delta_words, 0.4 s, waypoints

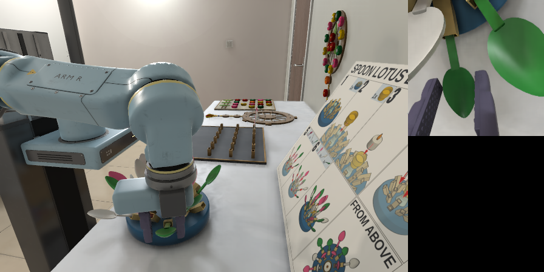R -51 248 282, -1 100 4, 99 0 15, 36. Camera 315, -1 33 94, 100 4 0

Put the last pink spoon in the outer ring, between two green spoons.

R right 2 up 5 open 4
